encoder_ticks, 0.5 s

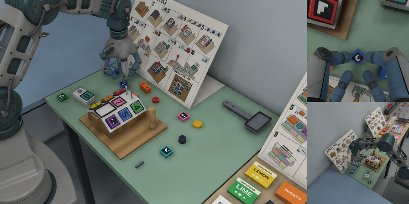R joints -76 68 36 84 0 60 -57, 545 225 55, 0 0 -100, 42 91 0, 38, tips 0 -29 157, 29 0 157, 0 28 157, -29 0 157. Torso joints 575. Base. Camera 16 -527 747, 49 55 -67, 74 -67 -1
1185,2817,2453,3008,2048,2729,1401,38,0,-29,157,29,0,157,0,28,157,-29,0,157,575,0,0,2048

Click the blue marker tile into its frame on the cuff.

1174,2831,2479,3020,2048,2692,1400,38,0,-29,157,29,0,157,0,28,157,-29,0,157,574,0,0,2048
